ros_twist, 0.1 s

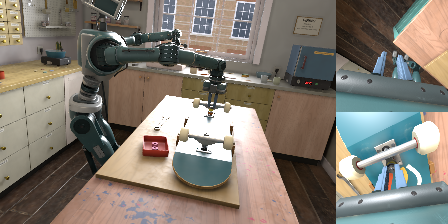R 579 -298 126, 0 0 -100, 83 -56 0, 16. L 519 329 233, -1 0 -100, 5 -100 0, 26. Base. Camera 48 -1445 492, 24 91 -32, 97 -22 10

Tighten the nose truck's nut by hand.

right_twist: {linear: {x: 0.000, y: 0.000, z: 0.000}, angular: {x: 0.00, y: 0.00, z: 0.00}}
right_gripper: {position: 0.000}
left_twist: {linear: {x: 0.000, y: 0.000, z: 0.000}, angular: {x: 0.00, y: 0.00, z: 0.00}}
left_gripper: {position: 0.026}
cmd_vel: {linear: {x: 0.000, y: 0.000}, angular: {z: 0.00}}
